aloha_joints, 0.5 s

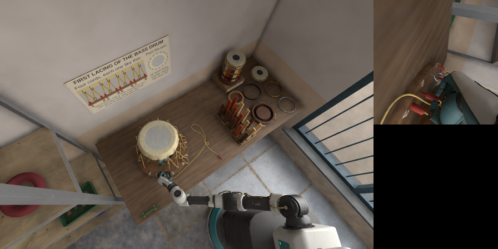R joints 38 7 40 -64 -46 11, 619 -446 62, -9 -88 -47, 99 -5 -9, 3, tips 18 33 107, 18 57 108, 7 45 64, -10 43 56, -22 42 51. Torso joints 317. Base. Camera 530 -230 1405, -6 -38 -92, -100 7 3
[0.660, 0.121, 0.691, -1.114, -0.810, 0.200, 0.03, 0.018, 0.033, 0.107, 0.018, 0.057, 0.108, 0.007, 0.045, 0.064, -0.010, 0.043, 0.056, -0.022, 0.042, 0.051, 0.317, 0.000, 0.000, 0.000]

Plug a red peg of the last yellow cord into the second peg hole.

[0.652, 0.122, 0.695, -1.134, -0.799, 0.234, 0.00, 0.018, 0.038, 0.105, 0.020, 0.052, 0.105, 0.007, 0.045, 0.064, -0.010, 0.044, 0.055, -0.022, 0.042, 0.051, 0.317, 0.000, 0.000, 0.000]
